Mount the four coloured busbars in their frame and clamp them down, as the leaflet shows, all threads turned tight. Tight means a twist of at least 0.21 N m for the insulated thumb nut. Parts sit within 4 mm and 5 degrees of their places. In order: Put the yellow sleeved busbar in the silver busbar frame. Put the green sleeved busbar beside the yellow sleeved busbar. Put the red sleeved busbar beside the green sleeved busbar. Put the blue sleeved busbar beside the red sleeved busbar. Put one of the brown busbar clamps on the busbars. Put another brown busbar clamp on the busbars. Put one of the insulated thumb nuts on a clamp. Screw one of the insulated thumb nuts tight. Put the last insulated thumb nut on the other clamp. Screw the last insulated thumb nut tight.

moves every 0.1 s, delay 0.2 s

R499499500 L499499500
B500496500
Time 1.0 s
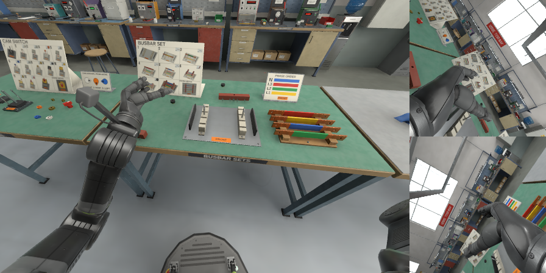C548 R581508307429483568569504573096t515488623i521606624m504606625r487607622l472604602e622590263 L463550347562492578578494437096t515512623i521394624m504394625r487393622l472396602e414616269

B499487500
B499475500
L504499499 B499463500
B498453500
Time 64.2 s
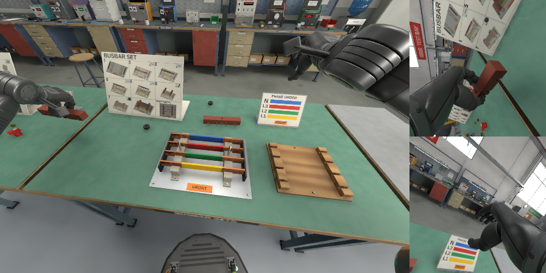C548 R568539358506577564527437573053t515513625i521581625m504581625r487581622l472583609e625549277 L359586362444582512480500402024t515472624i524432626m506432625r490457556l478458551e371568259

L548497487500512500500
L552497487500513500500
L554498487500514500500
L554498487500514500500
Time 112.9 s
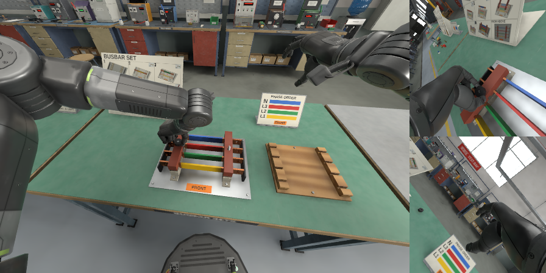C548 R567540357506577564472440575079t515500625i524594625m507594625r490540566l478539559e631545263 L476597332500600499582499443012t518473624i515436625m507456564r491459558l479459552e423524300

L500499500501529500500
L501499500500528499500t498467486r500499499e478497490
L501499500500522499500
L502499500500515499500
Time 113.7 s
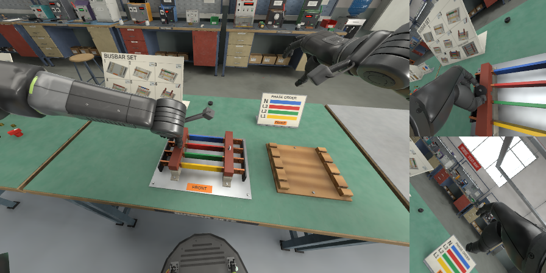C548 R567540357507577564472440575079t515500625i524594625m507594625r490540566l478539559e631545263 L475597332500600499532500405011t519472624i515436625m507455562r490458556l478458551e409523294

Lt497468487i507534483
hold
hold
L503499501500506499500
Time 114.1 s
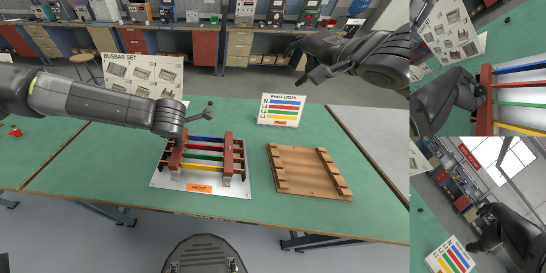C548 R567540357506577564472440575079t515500625i524594625m507594625r490540566l478539559e631545263 L475597332499600500536500407011t517472624i515436625m507455562r490457556l478458551e410523295

L505499502500511500500
L504499501500513499500
L504499501500513499500
L504499501500513499500
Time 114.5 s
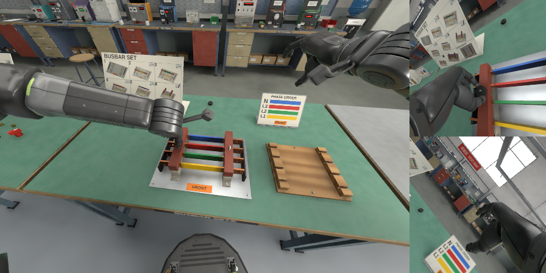C548 R567540357507577564472440575079t515500625i524594625m507594625r490540566l478539559e631545263 L476597333499600499526500404011t516472624i515436625m507455562r490457556l478458551e408524294

L504499501500513499500e492500495
L504499500500509499500
hold
hold
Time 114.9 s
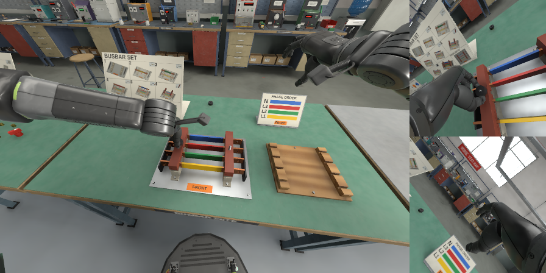C548 R567540357507577564471440575079t515500625i524594625m507594625r490540566l478539559e632545263 L476597333499600499510499400011t516472624i515436625m507455562r490457556l478458551e405524292

L501499500500500500500
hold
hold
hold
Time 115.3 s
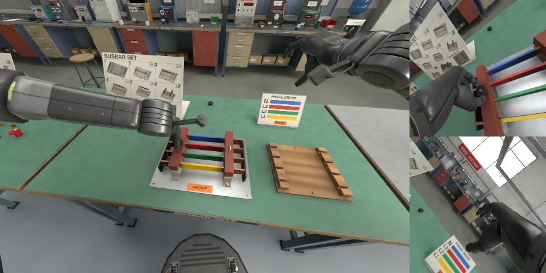C548 R567540357507577564472440575079t515500625i524594625m507594625r490540566l478539559e631545263 L475597333499600500509500400011t516472624i515437625m507455562r490457556l478458551e404524292

L500499499500500500500
hold
Lt498468486
hold
L499499499500500500500
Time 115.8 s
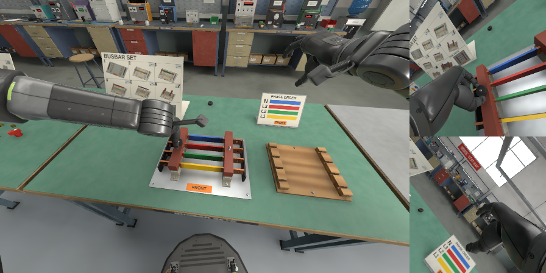C548 R567540357507577564472440575079t515500625i524594625m507594625r490540566l478539559e631545263 L475597333498600500509500400010t516471624i515437625m507455562r490457556l478458551e404524291

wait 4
Lt498482494i504520493
Lt500498500i501502500
Lt500501500i500499500
Lt500501500i500499500
Lt500501499i500499499
Lt500502500i500498500
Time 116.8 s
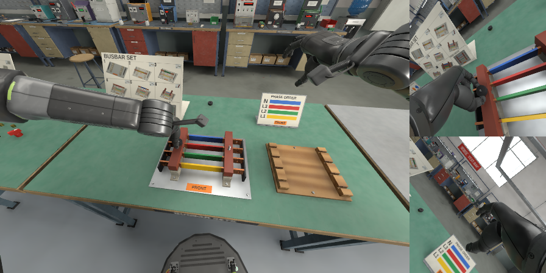C548 R567540357507577564472440575079t515500625i524594625m507594625r490540566l478539559e631545263 L475597333498600500510500400014t516474624i515435625m507455562r490457556l478458551e404524291

Lt499506500i500493500m500501504r500501502l500501501
Li500492500m500501506r500502506l501502505
Lt499504500i500495500m499499507r500501505l500501503
Lm499500506r500501503l500502505
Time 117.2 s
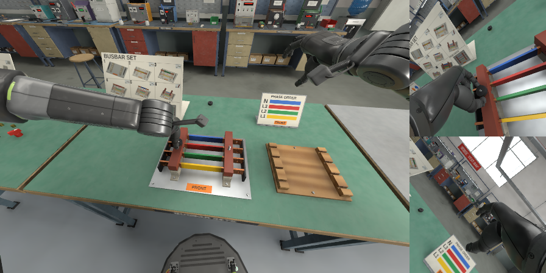C548 R567540357506577564472440575079t515500625i524594625m507594625r490540566l478539559e631545263 L475597333498600499509500400021t516479624i515429625m507456566r490458558l478459553e404524291

Lm500500506r500502504l500501504
Lm500501504
Lm500500502
Lm500500501r500500502l501500501
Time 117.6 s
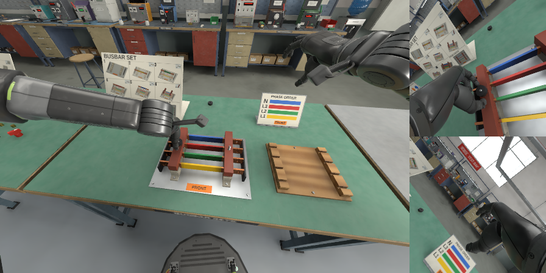C548 R567540357506577564472440575079t515500625i524594625m507594625r490540566l478539559e631545263 L475597333498600499509500400023t515480624i515427625m506457573r490461563l478461558e404524291

hold
L500493499500501499500r500499501
L503481500500502498500r500499501
L504473500
L502474499
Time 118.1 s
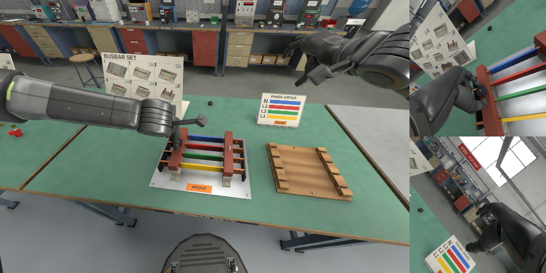C548 R567540357506577564472440575079t515500625i524594625m507594625r490540566l478539559e631545263 L475595333499600499508499400023t515480624i515427625m506457574r490460565l479461559e403523290

L500482499
L499491500
hold
L499499499
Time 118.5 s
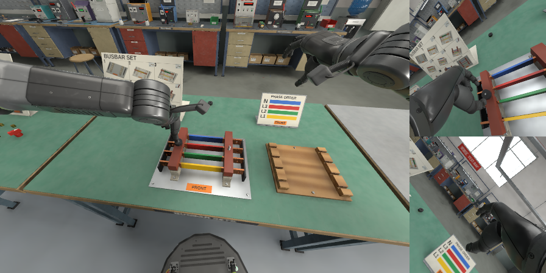C548 R567540357506577564472440575079t515500625i524594625m507594625r490540566l478539559e631545263 L476586333500600499508499400023t515480624i515427625m506457574r490460566l479461559e403520289

hold
B501500497
B502500487
B505500471
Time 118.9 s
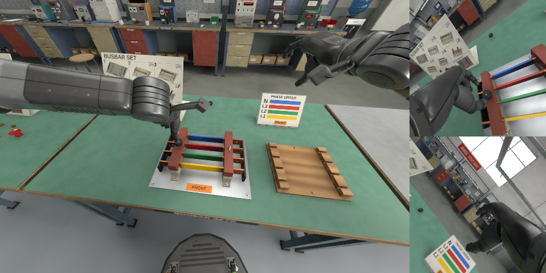C548 R567540357507577564472440575079t515500625i524594625m507594625r490540566l478539559e631545263 L476586333500600499508499400023t515480624i515427625m506457574r490460566l479461559e403520289

B508500456
B511500444
B512500436
B513499431
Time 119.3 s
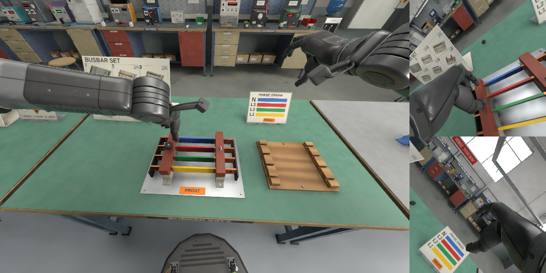C548 R567540357507577564472440575079t515500625i524594625m507594625r490540566l478539559e631545263 L476586333500600500508500400023t515480624i515427625m506457574r490460566l479461559e403520289

B513499430
B512500433
B511500440
B509500451
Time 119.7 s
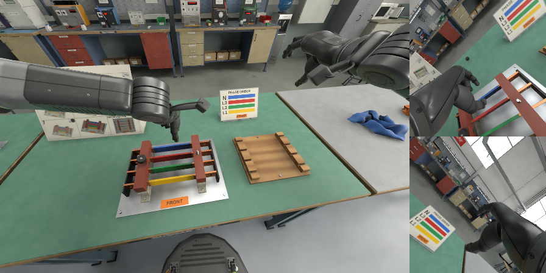C548 R567541357506577564472440575079t515500625i524594625m507594625r490540566l478539559e631545263 L476586333500600499508499400023t515480624i515427625m506457574r490460566l479461559e403520288

B507500465
B504500480
hold
hold
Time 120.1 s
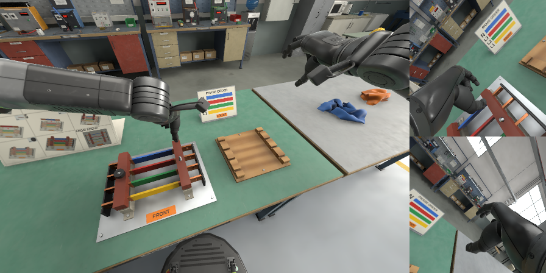C548 R567540356506577564472440575079t515500625i524594625m507594625r490540566l478539559e631545263 L476586333500600499508499400023t515480624i515427625m506457574r490460566l479461559e403520288

hold
hold
hold
hold
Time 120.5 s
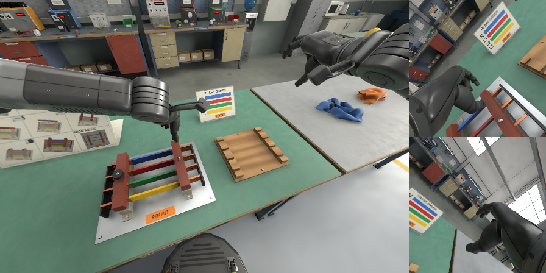C548 R567540357506577564472440575079t515500625i524594625m507594625r490540566l478539559e631545263 L476586333500600499508499400023t515480624i515427625m506457574r490460566l479461559e403520289

hold
hold
L491499508
L482499519
L475499529500499500500
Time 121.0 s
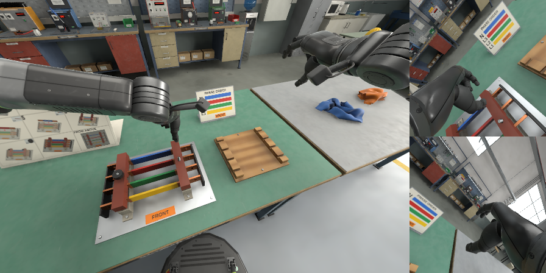C548 R567540357506577564472440575079t515500625i524594625m507594625r490540566l478539559e631545263 L476586333500600499507499400023t515480624i515427625m506457574r490460566l479461559e402520288

L470499535
L467499538501498500500e488508495
L466499539t500499500i500501500e492507497
L466499540t500495500i500505500m500500499r500500499l500500499e494508499
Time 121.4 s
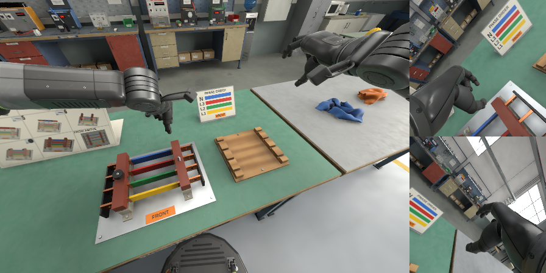C548 R567540357507577564472440575079t515500625i524594625m507594625r490540566l478539559e631545263 L465586347499600499509499400023t515480624i515427625m506457574r490460566l479461559e397524287

L466499539500499499500t500499500i500501500m500500501r499500500l500500501e497510502
L466499540501498499500i500499500e499509503
L467499539501498500500m500500501r500500501l500500501
L466498540
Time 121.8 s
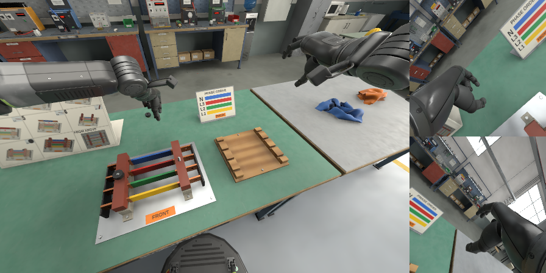C548 R567541357507577564472440575079t515500625i524594625m507594625r490540566l478539559e631545263 L451586365500600499511499401020t516477624i515429625m506457574r490460566l479461559e395528287

L467499539501499500500
L467499540501498500500
L467500540t500501500
L470507536501499500500e519514516
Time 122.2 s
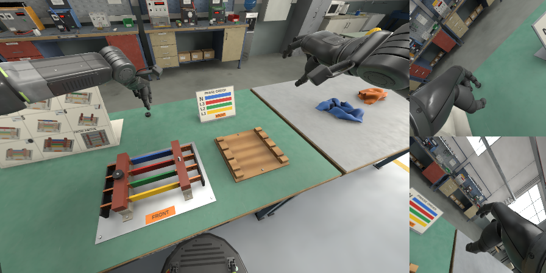C548 R567540356507577564472440575079t515500625i524594625m507594625r490540566l478539559e631545263 L437586382500600499513499401022t515479624i515427625m506457575r490460566l479461560e399533291

L474516531
L483525520501499500500
L491532510
L497527503
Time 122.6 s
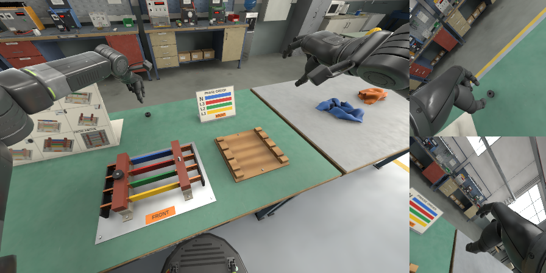C548 R567540356507577564472440575079t515500625i524594625m507594625r490540566l478539559e631545263 L425591397500600499514499401023t515480624i515427625m506457575r490460566l479461560e406541298

L500520500
L501509499
L500503498
hold
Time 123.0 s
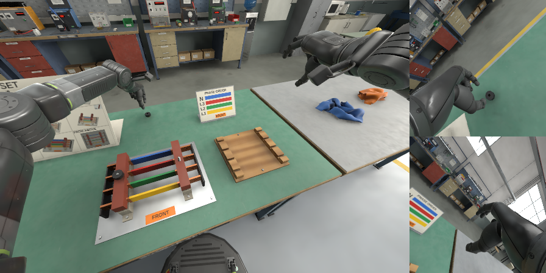C548 R567540356507577564472440575079t515500625i524594625m507594625r490540566l478539559e631545263 L423602399500600499515499401023t515480624i515427625m506457575r490460566l479461560e407546299

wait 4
L500498499
hold
hold
L500499499
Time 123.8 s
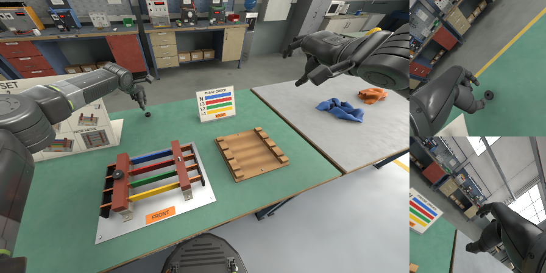C548 R567540356507577564472440575079t515500625i524594625m507594625r490540566l478539559e631545263 L423602399500600500515500401023t515480624i515427625m506457575r490460566l479461560e407546298

hold
L500501499
L500509499
L500518499
L499523499e503509502
L499523499t500498500i500502500
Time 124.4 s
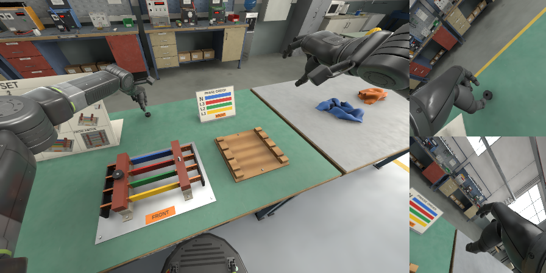C548 R567540356507577564472440575079t515500625i524594625m507594625r490540566l478539559e631545263 L424607399500600500515500401023t515480624i515427625m506457575r490460566l479461560e407548299

L499521498t500496500i500504500
L499516498
L499508499t500497501i500504500
Lt500497501i500504500
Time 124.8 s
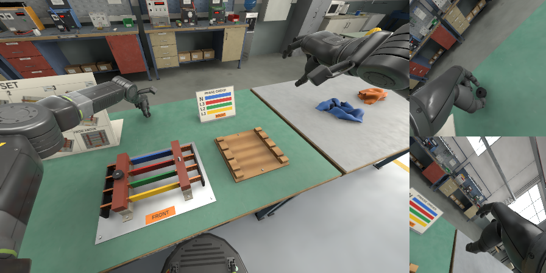C548 R567540356507577564472440575079t515500625i524594625m507594625r490540566l478539559e631545263 L424616399500600500515499401018t515477624i515430625m506457575r490460566l479461560e408552299

Li500504500
Lt500495500i500504500
Lt500496499i500503499
Lt500492498i501507498m500500497r500500498l500500498
L500497499t501488497i502512497r500500497l501500497
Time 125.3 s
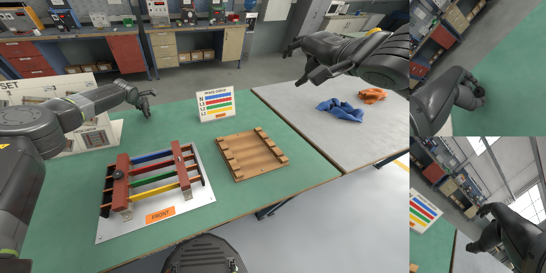C548 R567540356507577564472440575079t515500625i524594625m507594625r490540566l478539559e631545263 L424617399500600500515500401015t515474625i515433626m506457574r490460566l479461560e408552300

L500486499t501487497m500500497
L499473498t501487497i501513497m500500497r500500497l501499497
L499460498t501486496i501513496m500500497r500500497
L500453497m500500497l500500498
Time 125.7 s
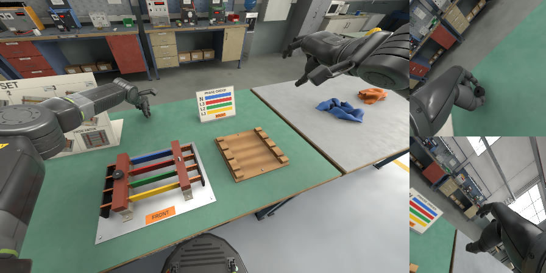C548 R567540356507577564472440575079t515500625i524594625m507594625r490540566l478539559e631545263 L424613399500600500515500401013t515473624i516434625m507457571r490460564l479461557e407550299

L503449494500502500500i502514496m500500497r500500497l500500498e497474496
L507452488500505500500m500500497l500500498e492474492
L514465477500511500500m500500497r500500497l500499498e482480486
L521480467500516500500m500500497r500499497l500499498e475485481
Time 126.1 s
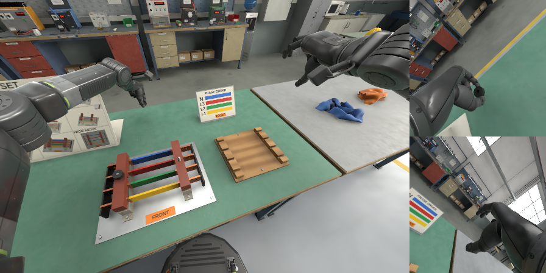C548 R567540356507577564472440575079t515500625i524594625m507594625r490540566l478539559e631545263 L425593397500600500513500401013t515473624i516434625m507456568r490460560l479460554e405539296

L524491462500518500500
L525497461500518500500
L525499462500518499500t502486496m500499498r499499499l500499499
L525500461499519499500
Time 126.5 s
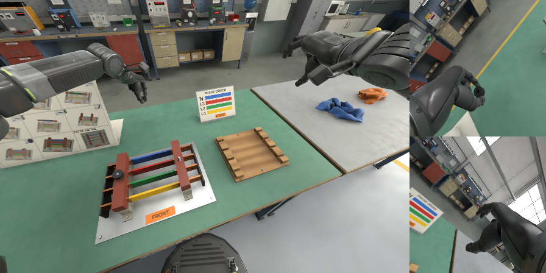C548 R567540356506577564472440575079t515500625i524594625m507594625r490540566l478539559e631545263 L434586384499600501490501401013t515473624i516434625m507456564r491459557l479459552e394535288

L525501461499519500500
L526500461499518500500m500499500r500498499e489499488
L526500461499518500500e489500488
L525500461500518499500e491500490
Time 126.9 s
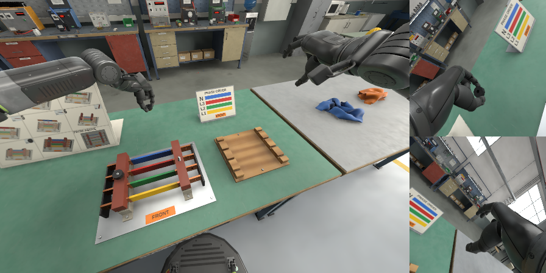C548 R567540356507577564472440575079t515500625i524594625m507594625r490540566l478539559e631544263 L445586367499600501463501407013t515473624i516434625m507455563r490458556l478458551e387535282

L525501461500519499500
L525498462499519500500
L525500462499518500500
L526500462500518500500
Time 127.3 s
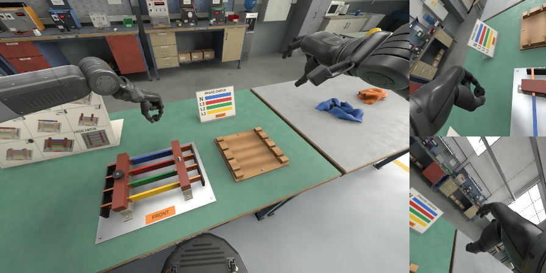C548 R567540357507577564472440575079t515500625i524594625m507594625r490540566l478539559e631545263 L456586351500600501439501420013t515473624i516434625m507455563r490457556l478458551e383536278

L526499461500518499500
L525499461499518499500e501499499
L524499461499518500500
L525500462499519500500
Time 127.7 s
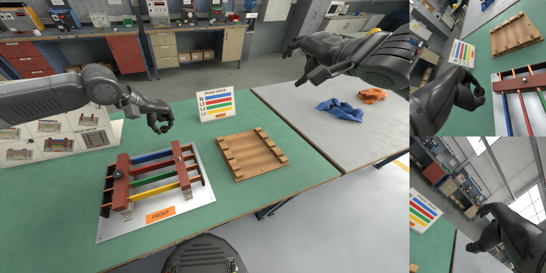C548 R567541357507577564472440575079t515500625i524594625m507594625r490540566l478539559e631545263 L467586335500600501420501439013t515473624i516434625m507455563r490457556l478458551e382537277

L523502465500517500500
L520506469500514500500
L513511479499509500500
L505513491499504499500
